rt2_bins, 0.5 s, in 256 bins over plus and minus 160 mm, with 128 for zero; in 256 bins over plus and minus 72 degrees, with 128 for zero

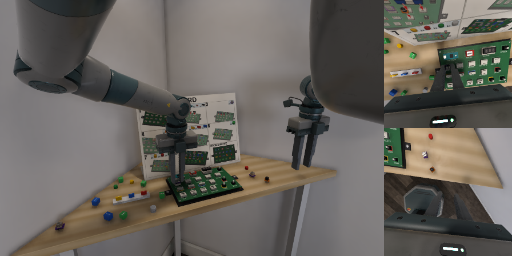R 445 -285 97, 0 0 -100, 0 -100 0, 40. L 598 109 41, 5 0 -100, 1 -100 0, 18. Base. Camera -30 287 449, 89 -33 -32, -35 -94 0

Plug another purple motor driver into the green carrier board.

0 128 128 128 128 128 128 176 125 140 145 128 126 135 219 128 128 128
